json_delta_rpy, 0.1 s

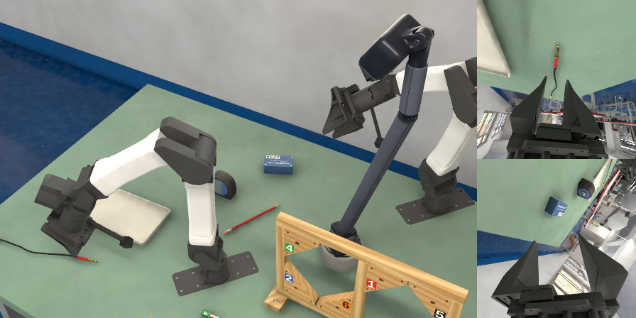R 308 -117 110, 29 80 -53, -39 60 70, 75. L 210 592 51, 34 37 -86, -76 65 -2, 35. Camera -834 506 1189, 71 -22 -67, -33 -94 -4

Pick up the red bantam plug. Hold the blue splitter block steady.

{"right": {"position": {"x": -0.5, "y": 7.7, "z": -2.7}, "rotation": {"roll": -2.5, "pitch": -2.3, "yaw": 2.3}}}
